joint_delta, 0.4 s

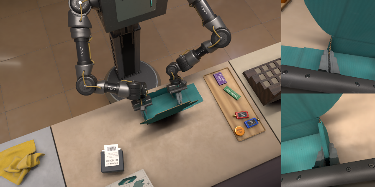R joints 52 21 -80 91 -66 -59 -38, 533 -120 896, 46 -1 -89, -1 -100 1, 9. L joints 68 20 -127 100 0 -72 -57, 548 108 915, 78 -6 -62, -6 -100 1, 2. Torso joints 909. Base. Camera 933 -322 2251, -36 16 -92, 39 92 1

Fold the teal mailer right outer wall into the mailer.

R496501490489535504478501 L495497503490496502498516 B500500500
